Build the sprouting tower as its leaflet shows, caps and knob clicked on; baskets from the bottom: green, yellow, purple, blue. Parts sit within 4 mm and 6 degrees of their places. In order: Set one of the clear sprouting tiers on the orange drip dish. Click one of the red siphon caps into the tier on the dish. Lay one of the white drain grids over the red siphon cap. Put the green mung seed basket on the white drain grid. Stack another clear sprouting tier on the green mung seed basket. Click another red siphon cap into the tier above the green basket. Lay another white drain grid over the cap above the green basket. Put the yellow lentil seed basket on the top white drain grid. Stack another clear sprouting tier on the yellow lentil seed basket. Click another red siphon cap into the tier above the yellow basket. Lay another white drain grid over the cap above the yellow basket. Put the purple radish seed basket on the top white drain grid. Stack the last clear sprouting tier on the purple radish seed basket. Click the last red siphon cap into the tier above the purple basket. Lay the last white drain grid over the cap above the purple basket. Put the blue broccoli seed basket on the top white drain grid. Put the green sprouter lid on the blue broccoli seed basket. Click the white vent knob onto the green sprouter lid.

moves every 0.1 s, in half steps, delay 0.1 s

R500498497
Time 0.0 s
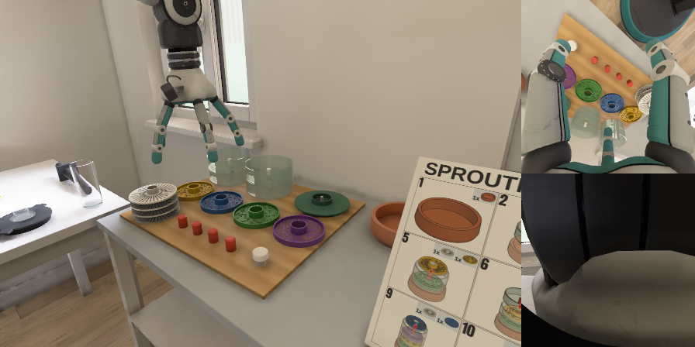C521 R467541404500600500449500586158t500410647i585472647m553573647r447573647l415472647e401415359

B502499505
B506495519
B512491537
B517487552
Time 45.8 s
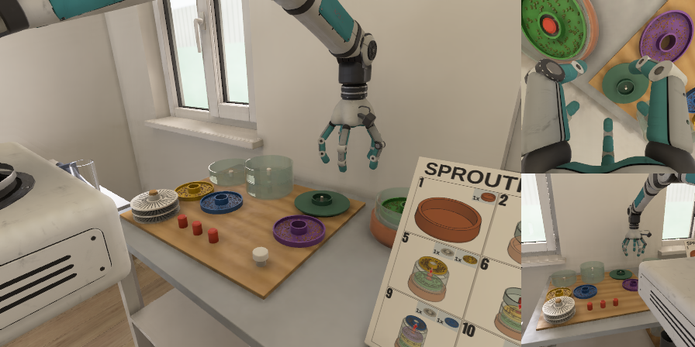C521 R553564437501600500436500577108t500437647i559481647m536550647r464550646l441481647e491465364

R417494566500516500500t500488500i511496500m507510500r493510500l488497500
R416498564500514500500t500488500i511496500m507510500r493509500l489497500
R414500566500512500500t500489500i511496500m507509500r493509500l489497500
R414502566500510500500t500490500i511497500m507509500r493509500l489496500
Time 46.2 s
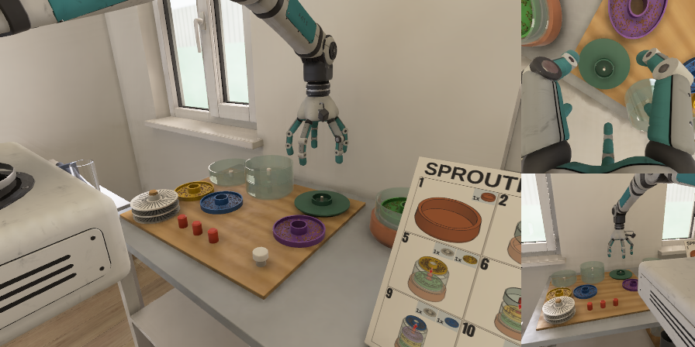C521 R535564452500600500445500584137t500423647i573476647m545562647r455562647l427477647e483466371

R416506564501508502500t500492501i511497500m507509500r493509500l489496500
R421512561501506502500t500492500r495507500
R428516554
R448516538
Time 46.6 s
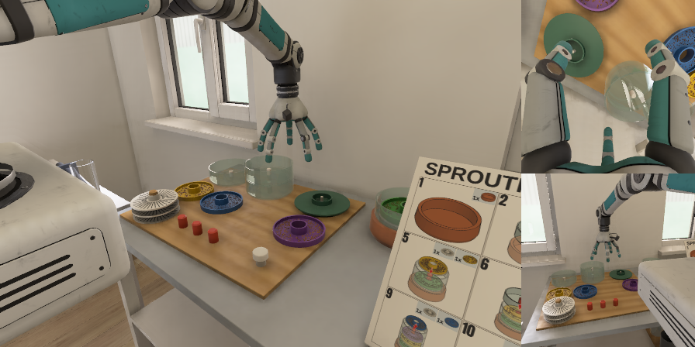C521 R517566467500600500450500587158t500411647i585472647m553573647r447573647l414472647e475472378

R470516520
R487510506
hold
R501496497
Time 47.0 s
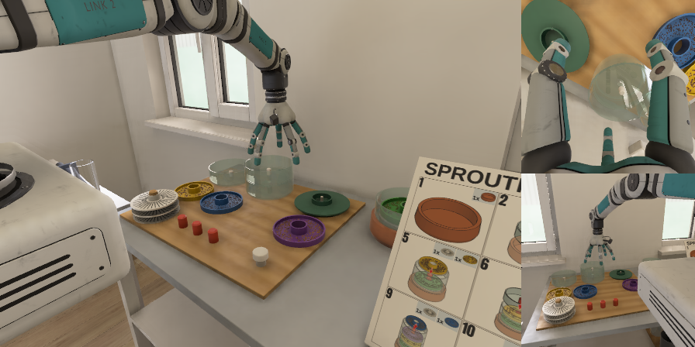C521 R512569471500600500450500587158t500410647i586472647m553573647r447573647l414472647e471478381

hold
hold
B500507500
B500518500
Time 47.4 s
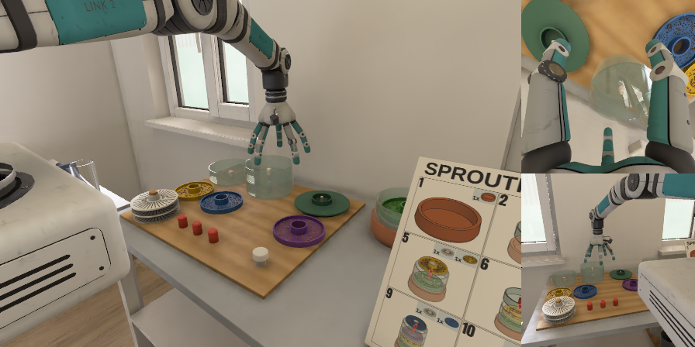C521 R512569471500600500450500587158t500410647i586472647m553573647r447573647l414472647e471478381

B500530499
B500541499
B500550499
B500556499
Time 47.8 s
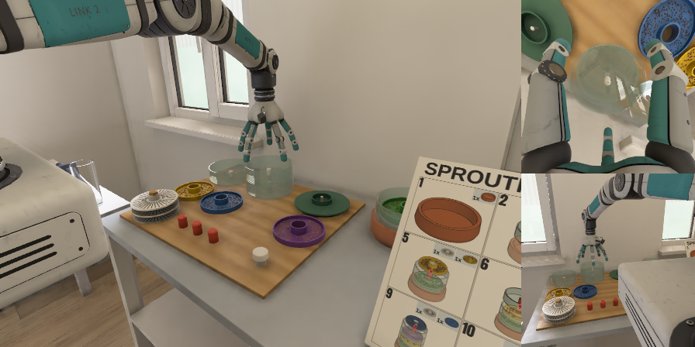C521 R502569480500600500450500587158t500410647i586472647m553573647r447573647l414472647e463478389

B501559499
B501559499
B500556499
B500550499
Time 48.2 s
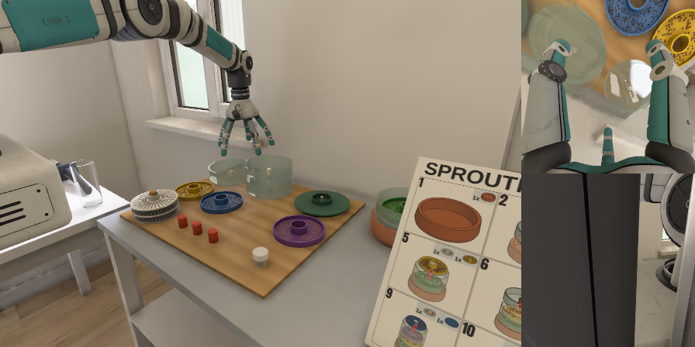C521 R484569498500600500450500587158t500410647i586472647m553573647r447573647l414472647e445478406

B500542499
B500531499
B500519500
hold
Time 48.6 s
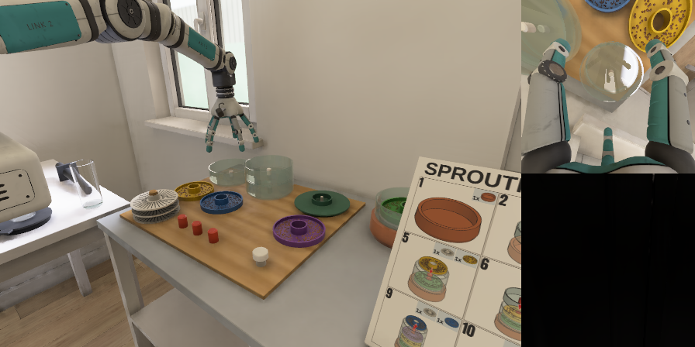C521 R472569508500600500451500587158t500410647i586472647m553573647r447573647l414472647e432477418

hold
hold
hold
hold
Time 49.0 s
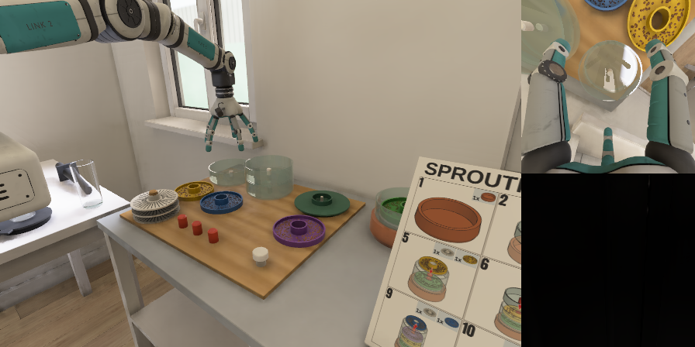C521 R472569508500600500451500587158t500410647i586472647m553573647r447573647l414472647e431477419

hold
hold
hold
R497510495
R495526493
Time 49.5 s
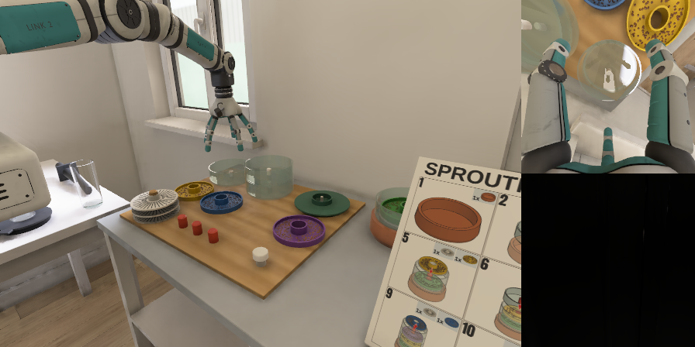C521 R471569509500600500451500587158t500410647i586472647m553573647r447573647l414472647e430478419

R497554495
R499574498
R499582496
R501574497t500502500i498500500m499499500r501498500l502501500
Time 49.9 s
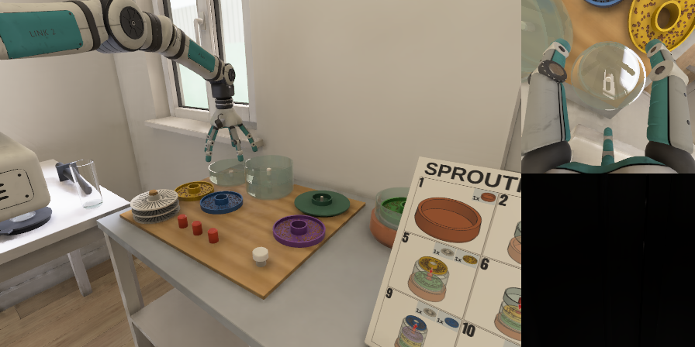C521 R471580508500600500451500587158t500410647i585472647m553573647r447573647l414472647e431484421

R501552497t500506500i495501500m497496500r504495500l505502500
R499532496t500509500i492502500m495493500r505493500l508503500
R499512496t500510499i491503499m494492499r506492499l509503499
Rt500507500i496501500m501501500r502497500l504501500
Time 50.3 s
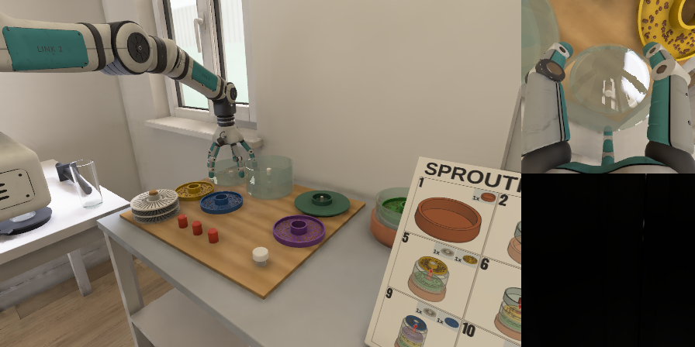C521 R471592509500600500451500587153t500416647i580474647m550569647r450568647l420474647e431494421

Rt500506503i488504504m493490504r508489504l512504504
Rt500516505i473509505m482476505r518476505l527509505
R499496498t500525504i461513503m474465503r525465503l539512503
R501486497m475467503
